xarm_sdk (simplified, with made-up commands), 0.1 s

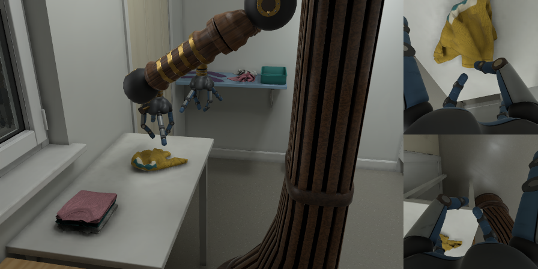R 412 -610 929, -1 0 -100, -81 58 1, 20, tips 0 -20 179, 146 0 158, 0 20 179, -146 0 158. L 544 -233 918, 0 0 -100, 89 45 0, 29, tips 0 24 179, 146 0 157, 0 -24 179, -146 0 158. Base. Camera 85 1178 1521, 17 -91 -38, -98 -18 -1
right.set_servo_cartesian([412.0, -610.5, 929.5, 179.6, -0.1, -125.7])
right.set_gripper_position(87)
right.move_thumb(0.0, -19.8, 178.7)
right.move_index(145.9, 0.0, 157.7)
right.move_middle(0.2, 19.8, 178.9)
right.move_ring(-146.0, 0.1, 157.5)
left.set_servo_cartesian([543.9, -232.6, 918.3, 179.9, 0.0, 116.7])
left.set_gripper_position(127)
left.move_thumb(0.0, 24.3, 178.9)
left.move_index(145.7, 0.1, 157.4)
left.move_middle(-0.1, -24.4, 178.8)
left.move_ring(-145.9, 0.0, 157.5)
base.move(0.0, 0.0, 0.0)

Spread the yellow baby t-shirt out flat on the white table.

right.set_servo_cartesian([412.0, -610.4, 929.5, 179.6, -0.1, -125.7])
right.set_gripper_position(86)
right.move_thumb(0.0, -20.4, 178.6)
right.move_middle(0.3, 19.7, 178.9)
right.move_ring(-146.3, 0.1, 157.8)
left.set_servo_cartesian([545.2, -240.7, 914.5, 179.8, -0.1, 107.7])
left.set_gripper_position(129)
left.move_thumb(0.0, 24.8, 179.0)
left.move_index(145.9, 0.1, 157.2)
left.move_middle(0.0, -24.5, 178.8)
left.move_ring(-146.8, 0.0, 157.1)
base.move(0.1, 0.0, 0.0)
